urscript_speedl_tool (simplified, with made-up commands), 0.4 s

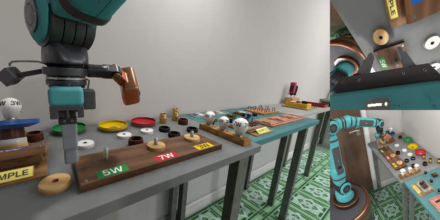R -175 149 301, 0 100 1, -46 -1 89, 66. Camera 978, 1 21 98, 100 -5 0

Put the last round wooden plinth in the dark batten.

speedl(in_tool([0.041, -0.012, 0.052, 0.00, 0.00, 0.35]), a=5)
rq_move(101)
